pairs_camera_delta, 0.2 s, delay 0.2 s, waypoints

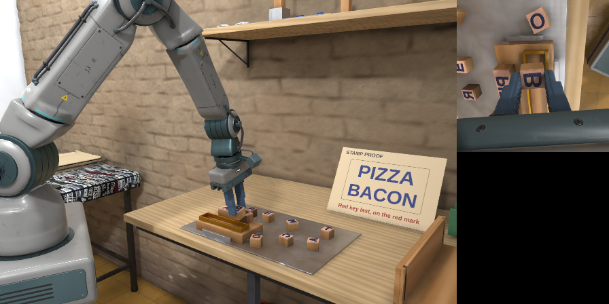R 22 142 990, 16 93 34, -62 36 -69, 27. Base. Camera 433, -2 -98 -20

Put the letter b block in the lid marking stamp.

position x=+0 y=+18 z=+4 rotation rx=-0.2 ry=+0.2 rz=-0.5 grip=-27 | base forward=+0 left=+0 turn_left=+0.0
